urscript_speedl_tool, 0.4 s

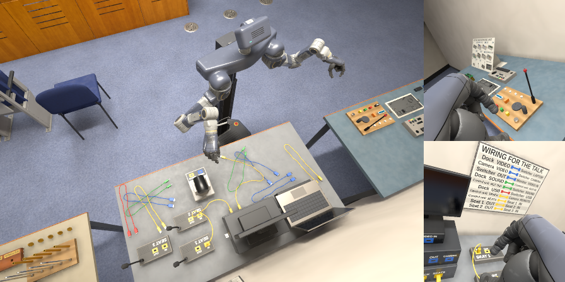R 31 1046 393, 26 88 -39, -22 -35 -91, 16, tips 15 25 124, 15 69 126, 6 44 74, -10 40 66, -21 39 60. L 787 1048 953, 30 88 -36, -94 34 6, 17, tips 15 -24 124, 15 -69 125, 6 -44 74, -10 -40 66, -22 -39 59. Base. Camera 1477, 0 90 43, 100 0 0

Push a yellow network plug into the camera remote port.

speedl(in_tool([-0.003, 0.001, 0.001, 0.00, 0.00, 0.00]), a=5) # right
rq_move(214) # right
set_thumb([0.000, 0.000, 0.000]) # right
set_index([0.000, 0.000, 0.000]) # right
set_middle([0.000, 0.000, 0.000]) # right
set_ring([0.000, 0.000, 0.000]) # right
set_little([0.000, 0.000, 0.000]) # right
speedl(in_tool([0.002, 0.002, -0.002, 0.00, 0.00, 0.00]), a=5) # left
rq_move(209) # left
set_thumb([0.000, 0.000, 0.000]) # left
set_index([0.000, 0.000, 0.000]) # left
set_middle([0.000, 0.000, 0.000]) # left
set_ring([0.000, 0.000, 0.000]) # left
set_little([0.000, 0.000, 0.000]) # left
set_base([-0.109, -0.284, -0.190])
